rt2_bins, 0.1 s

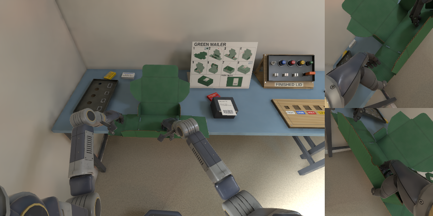R 526 3 815, 3 1 -100, 86 51 3, 60, tips 15 14 124, 21 89 125, 4 89 124, -13 81 122, -28 83 109. L 528 270 850, 1 0 -100, -94 33 -1, 58, tips 15 -11 124, 21 -83 125, 4 -84 125, -12 -84 121, -28 -86 109. Base. Camera 109 6 1502, 65 4 -75, 6 -100 0

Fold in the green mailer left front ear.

0 128 128 128 128 128 128 103 128 128 128 128 128 128 128 128 128 128 128 128 128 128 128 110 130 128 128 128 128 100 128 128 128 128 128 128 128 128 128 128 128 128 128 128 128 128 128 128
